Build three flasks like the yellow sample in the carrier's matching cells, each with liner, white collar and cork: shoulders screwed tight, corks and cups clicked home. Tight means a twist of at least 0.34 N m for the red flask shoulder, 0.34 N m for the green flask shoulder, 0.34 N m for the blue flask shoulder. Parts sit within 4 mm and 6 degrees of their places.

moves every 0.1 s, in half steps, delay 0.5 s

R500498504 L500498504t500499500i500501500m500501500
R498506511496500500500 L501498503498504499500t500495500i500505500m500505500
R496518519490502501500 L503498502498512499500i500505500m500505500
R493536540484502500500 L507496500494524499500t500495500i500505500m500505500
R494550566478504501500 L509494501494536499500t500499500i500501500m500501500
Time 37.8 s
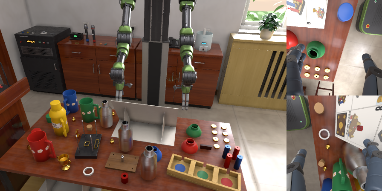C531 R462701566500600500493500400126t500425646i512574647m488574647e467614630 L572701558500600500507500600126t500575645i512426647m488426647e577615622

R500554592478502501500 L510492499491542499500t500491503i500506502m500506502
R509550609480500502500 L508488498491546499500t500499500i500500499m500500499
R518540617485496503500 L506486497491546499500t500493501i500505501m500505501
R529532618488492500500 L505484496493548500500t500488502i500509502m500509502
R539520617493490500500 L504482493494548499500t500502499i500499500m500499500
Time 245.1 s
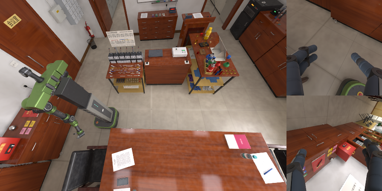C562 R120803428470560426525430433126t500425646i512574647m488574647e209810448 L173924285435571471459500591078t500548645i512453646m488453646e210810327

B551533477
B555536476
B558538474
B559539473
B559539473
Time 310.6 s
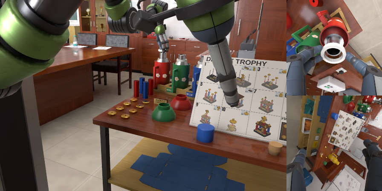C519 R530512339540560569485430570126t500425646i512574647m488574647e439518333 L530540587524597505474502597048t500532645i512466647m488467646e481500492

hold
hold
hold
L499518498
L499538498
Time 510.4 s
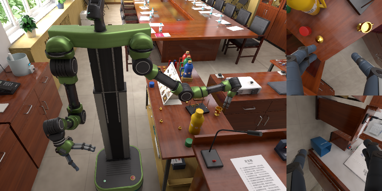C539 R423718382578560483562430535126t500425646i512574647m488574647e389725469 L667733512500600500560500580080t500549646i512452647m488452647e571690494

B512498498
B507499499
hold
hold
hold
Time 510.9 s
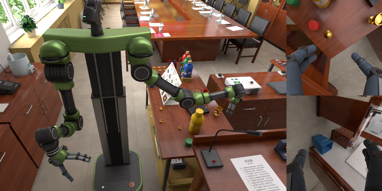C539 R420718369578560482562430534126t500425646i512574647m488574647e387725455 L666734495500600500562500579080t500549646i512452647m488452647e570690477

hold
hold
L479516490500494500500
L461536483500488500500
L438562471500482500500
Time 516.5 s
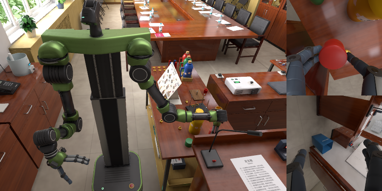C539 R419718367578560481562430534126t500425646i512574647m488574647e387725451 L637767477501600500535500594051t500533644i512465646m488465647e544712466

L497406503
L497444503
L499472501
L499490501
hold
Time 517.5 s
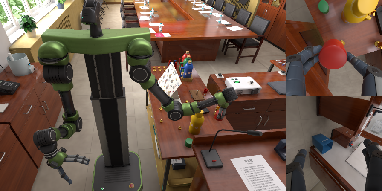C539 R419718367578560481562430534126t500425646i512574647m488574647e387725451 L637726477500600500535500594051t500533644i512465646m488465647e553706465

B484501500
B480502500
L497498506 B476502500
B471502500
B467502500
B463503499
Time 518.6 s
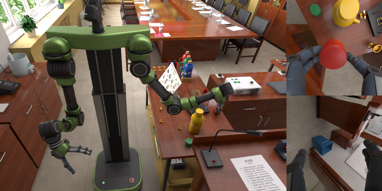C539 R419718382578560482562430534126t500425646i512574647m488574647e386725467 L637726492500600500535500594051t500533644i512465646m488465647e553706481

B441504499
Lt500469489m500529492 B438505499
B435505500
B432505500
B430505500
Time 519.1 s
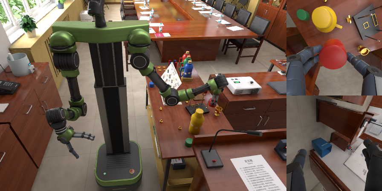C539 R418718405578560481562430534126t500425646i512574647m488574647e386725490 L636726515500600500535500594051t500533644i512465646m488465647e552706504

B428505499
B426505499
B424505499
B422506500
B421506500
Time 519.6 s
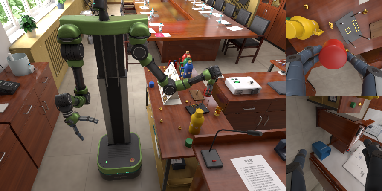C539 R418718438578560481563430534126t500425646i512574647m488574647e385725523 L636726547500600500536500593051t500533644i512465646m488465647e552706536

B421506500
B420505499
B420506499
B419506499
B420506500
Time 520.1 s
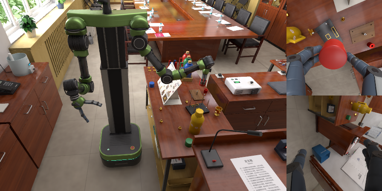C539 R417718476578560481563430534126t500425646i512574647m488574647e385725561 L635725585500600500536500593051t500533644i512465646m488465647e551706574

B420505500
B421506499
B421506499
B423506499
B425505500
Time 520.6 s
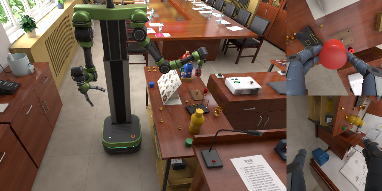C539 R416718517578560481563430534126t500425646i512574647m488574647e384725602 L635725626500600500536500593051t500533644i512465646m488465647e551706615

B427505499
B428505500
B430505499
B433505500
B436505499
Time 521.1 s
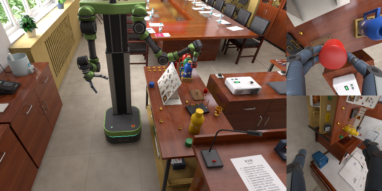C539 R416718558578560481563430534126t500425646i512574647m488574647e384725643 L635726666500600500536500593051t500533644i512465646m488465647e550706655

B438504500
B441504499
B445504500
B449504500
B452503500
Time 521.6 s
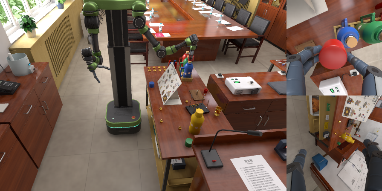C539 R415718594578560480563430534126t500425646i512574647m488574647e383725679 L634725702500600500536500593051t500533644i512465646m488465647e550706691

B455503499
B459503499
B464503500
B468502500
B472502500
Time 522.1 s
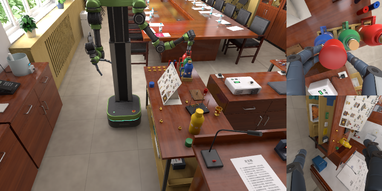C539 R415718624578560480563430534126t500425646i512574647m488574647e383725709 L634725732500600500536500593051t500533644i512465646m488465647e550706721

B477502500
B482501500
B486501500
B490501500
hold
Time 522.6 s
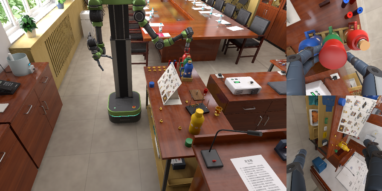C539 R415718644578560480563430534126t500425646i512574647m488574647e383725729 L634725752500600500537500593051t500533644i512465646m488465647e550706741

hold
hold
hold
hold
hold
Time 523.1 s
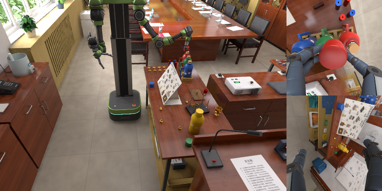C539 R415718653578560480563430534126t500425646i512574647m488574647e383725738 L634725761500600500537500593051t500533644i512465646m488465647e550706750

L499498507
L507502518500508500500
L518506536500516500500
L530510557500526500500
L540514573499532499500
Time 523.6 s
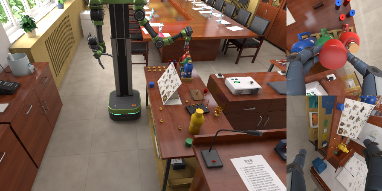C539 R415718653578560480563430533126t500425646i512574647m488574647e383725738 L634726760500600500537500593051t500533644i512465646m488465647e550706750

L544520580497536500500
L542528577497534500500
L529534558497526500500
L515536536
L505524514
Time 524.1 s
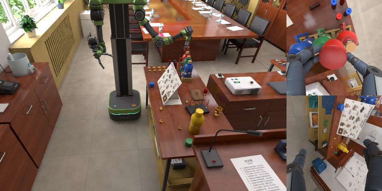C539 R415718653578560480563430533126t500425646i512574647m488574647e383725738 L637727765500600500543500590051t500533644i512465646m488465647e550706752

L500514506
hold
hold
hold
L496510501
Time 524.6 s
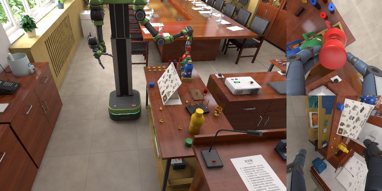C539 R415718653578560480563430533126t500425646i512574647m488574647e383725738 L644733778499600499561502579051t500533644i512465646m488465647e553704759

L494524497499500499500t500469490i500529492m500529491
L494538497
L496542499
L496538501
L497530503
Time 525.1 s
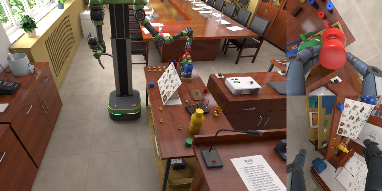C539 R415718653578560480563430533126t500425646i512574647m488574647e383725738 L645735778499600499561502579051t500533644i512465646m488465647e552704759

L497524503
L497522503
L497518503
L499514501
hold
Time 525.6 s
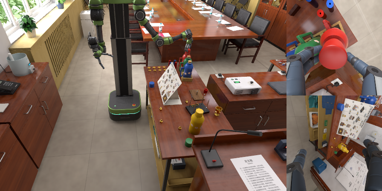C539 R415718653578560480563430533126t500425646i512574647m488574647e383725738 L644742778499600498561502579051t500533645i512466646m488465646e550706759

hold
hold
hold
hold
L496500501
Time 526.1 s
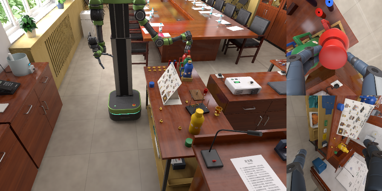C539 R415718653578560480563430533126t500425646i512574647m488574647e383725738 L644746778500600498561502579051t500533645i512466646m488465646e549707759

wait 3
L497508503
L497518503
L497524503
L497530503
L497530503
Lt500467488i500527493m500527493
L497518503
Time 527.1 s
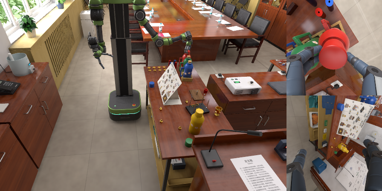C539 R415718653578560480563430533126t500425646i512574647m488574647e383725738 L644747778500600498561501579051t500533645i512466646m488465646e549707758

L496506501
L496496501
L496488501
L497488503
L496488501
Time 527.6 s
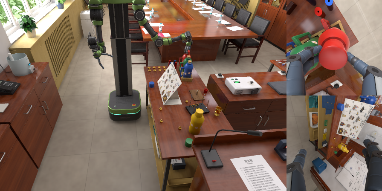C539 R414718653578560480563430533126t500425646i512574647m488574647e383725739 L644747778501600498561501579051t500533644i512466646m488465646e549707758

hold
hold
L499492501
hold
Lt500471490i500525494m500525494
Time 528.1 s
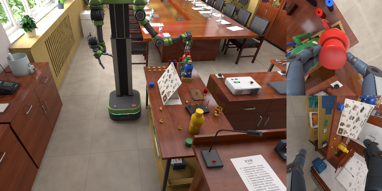C539 R415718653577560480563430533126t500425646i512574647m488574647e383725738 L644747778499600498561502579051t500533644i512465646m488464646e549707759

L499498501t500486497i500512498m500512498
L497504503t500501500i500499500m500499500
L497504503t500502500i500498500m500498500
Lt500502500i500497500m500497500
Lt500503500i500497500m500497500
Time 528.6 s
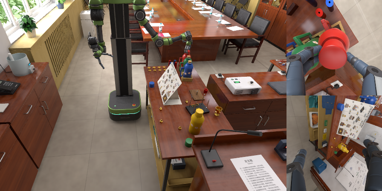C539 R415718653577560480563430533126t500425646i512574647m488574647e383725738 L644746778500600498561502579051t500533644i512465646m488464646e549707758

L497498503t500511500i500491500m500491500
L499476501t500514500i500490500m500490500
L497444500t500511501
L478428480500508500500
L448432453500520500500i500498500
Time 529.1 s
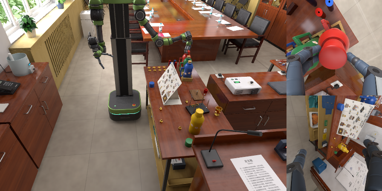C539 R415718653578560480563430533126t500425646i512574647m488574647e383725738 L644747778500600498561502579057t500536645i512462647m488461646e549707758

L417454427500530500500
L401472413500534500500
L392484407500534500500
L389492407499534501500
L388494408499534501500
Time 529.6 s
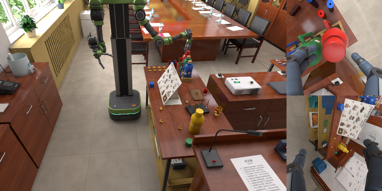C539 R415718653577560480563430533126t500425646i512574647m488574647e383725738 L643739776500600498563501578080t500549646i512452647m488452647e550706758

L387496410499534501500
L384498412499534501500
L382500414497534500500
L381502415499534501500
L381504415499534501500
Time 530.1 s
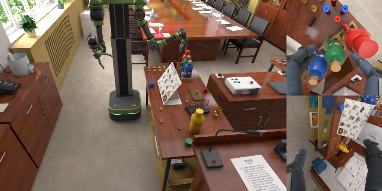C539 R415718653577560480563430533126t500425646i512574647m488574647e383725738 L623734759500600499579501562081t500550646i512452647m488451646e534716753

L381506415500536500500
L382510414500536500500
L384514415500538500500
L384516415499538501500
L385520417499540501500
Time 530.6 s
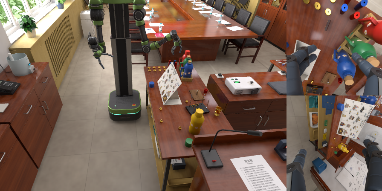C539 R415718653577560480563430533126t500425646i512574647m488574647e383725738 L600734741500600499591501541081t500550646i512452647m488451646e514723750

L386524415499542501500
L389532415499544501500
L391538414499544501500
L395544412499546501500
L396550411499546501500
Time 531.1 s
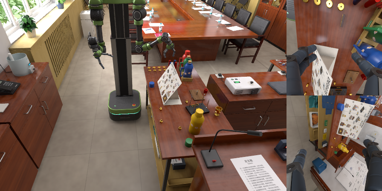C539 R415718653577560480563430533126t500425646i512574647m488574647e383725738 L576736723500600499599500516081t500550646i512452647m488451646e495725753

L402558411499548501500
L408566411499548501500
L415574413497548500500
L422584414497548500500
L432596419499548501500
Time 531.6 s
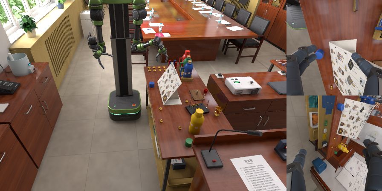C539 R414718653578560480563430533126t500425646i512574647m488574647e383725738 L554743706500600500599500486081t500550646i512452647m488451646e484724764

L442606423499546501500
L456616432499542501500
L470624443499536501500
L481614460499526501500
L490596476
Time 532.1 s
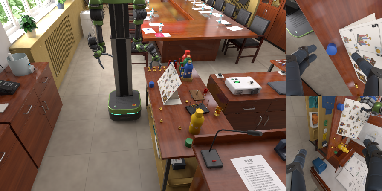C539 R414718653578560480563430533126t500425646i512574647m488574647e383725738 L536757688501600500589499454081t500550646i512452647m488451646e485723771

L496564490497508500500
hold
L500512500497502500500
hold
hold
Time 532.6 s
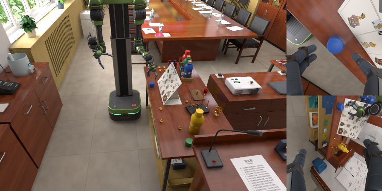C539 R414718653578560480563430533126t500425646i512574647m488574647e383725738 L529780675500600501574501433081t500550646i512452647m488451646e488724769

hold
hold
hold
L501498501
hold
hold
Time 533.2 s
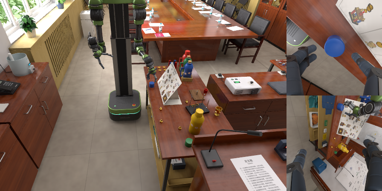C539 R414718653578560480563430533126t500425646i512574647m488574647e383725739 L528786674500600500572500431081t500550646i512452647m488451646e489724769

hold
L501514501t500496500i500505500m500505500
L503530503500498500500
L503546503t500496500i500505500m500505500
L501552504t500495500i500505500m500505500
L500548503t500495500i500505500m500505500
L500540503t500495500i500505500m500505500
L499524501t500495500i500505500m500505500
Lt500495500i500505500m500505500
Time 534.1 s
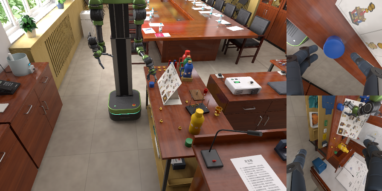C539 R414718653578560480563430533126t500425646i512574647m488574647e383725739 L529789674500600500573500431074t500546646i512456647m488455646e489724768

L499502501t500495500i500505500m500505500
Lt500495500i500505500m500505500
Lt500499500i500501500m500505500
Lt500499500m500501500
Lt500485497i500511498m500510498
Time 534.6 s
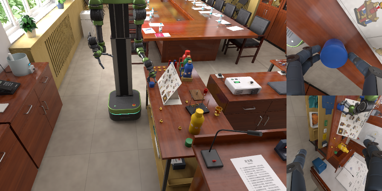C539 R414718653578560480563430533126t500425646i512574647m488574647e383725739 L529797675500600500573500432061t500540646i512462647m488462646e489724767

L501498501t500472492i500521496m500519496
L501484501t500465487i500527493m500526493
L501462501t500468488
L504430501500494500500t500468488i500529492m500528492
L513398502500488500500
L523374503500478500500
L532362505500470500500
L541362508500464500500
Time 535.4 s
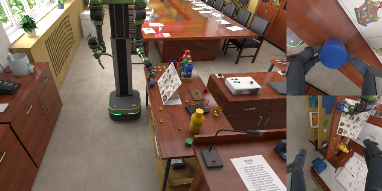C539 R414718653578560480563430533126t500425646i512574647m488574647e383725739 L529797675500600500573500432051t500533645i512465647m488466646e489724767

L548364512501462501500
L555366516501462501500
L561368522503462500500
L566374528501464499500
L575378533501466499500
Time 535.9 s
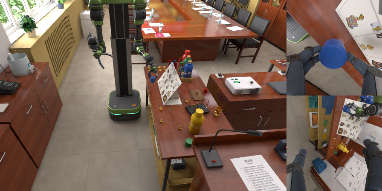C539 R414718653578560480563430533126t500425646i512574647m488574647e383725739 L532778675500600499579500439051t500533644i512465647m488466646e489724767

L582386538500468500500
L590392544503468500500
L598404546503470500500
L607416549503470500500
L617432551501470499500
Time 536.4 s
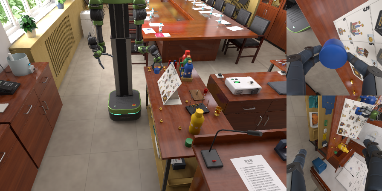C539 R414718653578560480563430533126t500425646i512574647m488574647e383725739 L543751678500600499592500462051t500533644i512465647m488466646e492725758

L625448554501470499500
L629464555501470499500
L632480553501470499500
L634492551501468499500
L635504550500468497500
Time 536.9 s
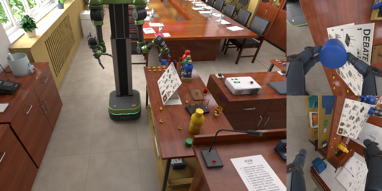C539 R414718653578560480563430533126t500425646i512574647m488574647e383725739 L561730686500600500599500483051t500533644i512465647m488466646e501724744

L634514548500466497500
L634522545500466497500
L634528545500464497500
L632532547500464497500
L630534550500464497500
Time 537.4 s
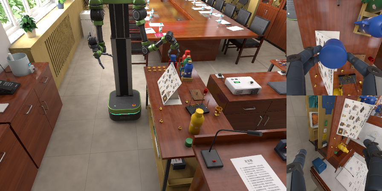C539 R415718653578560480563430533126t500425646i512574647m488574647e383725739 L588723696499600500600501504051t500533644i512465647m488466646e517720736

L627534552500464497500
L611532551500470497500
L587526546500476497500
L556518535
L528510520500492497500
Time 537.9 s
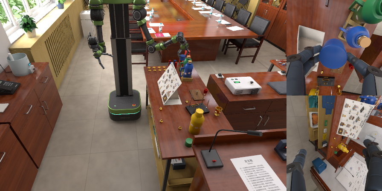C539 R415718653578560480563430533126t500425646i512574647m488574647e383725739 L615727705499600500596501528051t500533644i512465647m488466646e532714734

hold
hold
hold
hold
hold
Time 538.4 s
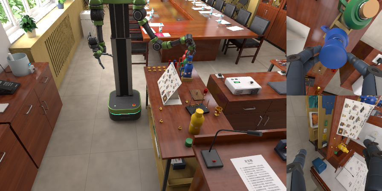C539 R415718653577560480563430533126t500425646i512574647m488574647e383725739 L637733714499600500588500547051t500533644i512465647m488466646e545707735

Lt500469490
hold
L496496501
hold
hold
hold
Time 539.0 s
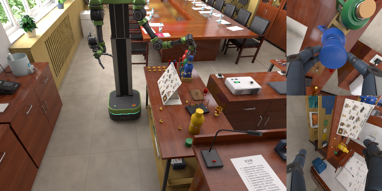C539 R415718653577560480563430533126t500425646i512574647m488574647e383725739 L639734715500600500588499548051t500533644i512465647m488466646e546707735

L497512503499500504500
L499526501497500506500
L499538501
L499542501
L497538503
L497532503
L497524503
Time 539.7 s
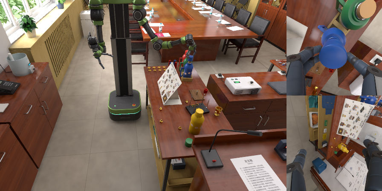C539 R415718653578560480563430533126t500425646i512574647m488574647e383725739 L638734715500600500588500548051t500533645i512465647m488466646e546707735

L499520501500500500500
L499518501
L499514501
hold
hold
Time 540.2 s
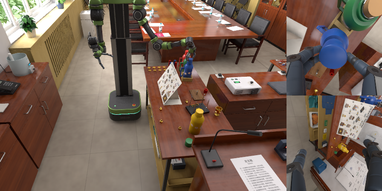C539 R415718653578560480563430533126t500425646i512574647m488574647e383725739 L638742715498600499588502548051t500533645i512465647m488466646e545708736

hold
L497508503
L497516503
L497524503
L497530503
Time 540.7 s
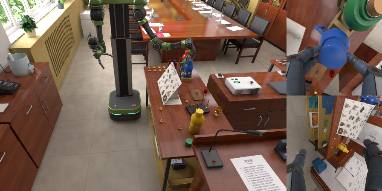C539 R415718653578560480563430533126t500425646i512574647m488574647e383725739 L638746715498600499588502548051t500533645i512465647m488466646e545708736

hold
Lt500468488i500528493m500527493
L497516503
L496506501
L497496503
L497488503
